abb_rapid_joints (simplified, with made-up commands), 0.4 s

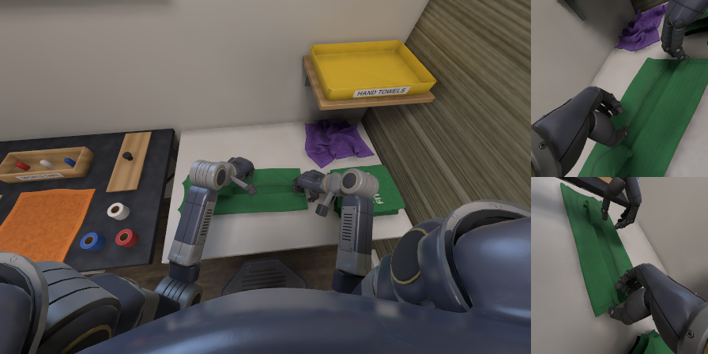R joints 35 -10 -19 115 27 -85 -55, 367 -175 872, -1 0 -100, 76 65 -1, 36, tips 15 21 125, 21 73 126, 4 73 125, -12 73 121, -28 75 109. L joints -31 6 10 105 7 -75 -12, 435 30 892, 1 0 -100, -84 55 -1, 28, tips 15 -27 123, 21 -68 125, 4 -73 125, -13 -73 121, -28 -75 109. Torso joints 652. Base. Head -6 60. Camera 98 -7 1496, 50 -5 -87, -11 -99 0
T_ROB_R: MoveAbsJ [34.8,-9.7,-19.0,114.9,27.1,-84.8,-54.6], v10, fine, tool0;
T_ROB_R: g_MoveTo 36.1;
T_ROB_R: Set_thumb [15.2,21.4,124.8];
T_ROB_R: Set_index [20.8,72.6,125.6];
T_ROB_R: Set_middle [3.7,72.6,125.4];
T_ROB_R: Set_ring [-12.4,73.3,121.2];
T_ROB_R: Set_little [-27.9,74.8,108.9];
T_ROB_L: MoveAbsJ [-30.9,6.3,10.0,105.0,6.6,-74.5,-12.4], v10, fine, tool0;
T_ROB_L: g_MoveTo 28.4;
T_ROB_L: Set_thumb [15.5,-27.2,123.5];
T_ROB_L: Set_index [20.9,-68.3,124.7];
T_ROB_L: Set_middle [4.2,-73.0,124.9];
T_ROB_L: Set_ring [-12.6,-73.5,121.4];
T_ROB_L: Set_little [-27.8,-75.2,109.3];
Set_torso [652.0];
Set_base [0.0,0.0,0.0];
Set_head [-6.1,60.0];

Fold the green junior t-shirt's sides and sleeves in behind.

T_ROB_R: MoveAbsJ [34.2,-5.3,-16.8,111.0,34.1,-93.6,-68.6], v50, fine, tool0;
T_ROB_R: g_MoveTo 36.3;
T_ROB_R: Set_thumb [15.4,21.2,124.9];
T_ROB_R: Set_index [20.8,72.4,125.8];
T_ROB_R: Set_middle [3.8,72.7,125.7];
T_ROB_R: Set_ring [-12.5,73.2,121.2];
T_ROB_R: Set_little [-27.8,74.6,108.9];
T_ROB_L: MoveAbsJ [-30.7,17.4,7.7,92.2,13.2,-75.7,-24.7], v200, fine, tool0;
T_ROB_L: g_MoveTo 36.0;
T_ROB_L: Set_thumb [15.3,-21.0,124.0];
T_ROB_L: Set_index [20.9,-72.6,125.1];
T_ROB_L: Set_middle [4.3,-72.4,124.8];
T_ROB_L: Set_ring [-12.7,-73.4,121.4];
T_ROB_L: Set_little [-27.7,-75.3,109.3];
Set_base [0.1,0.0,0.0];
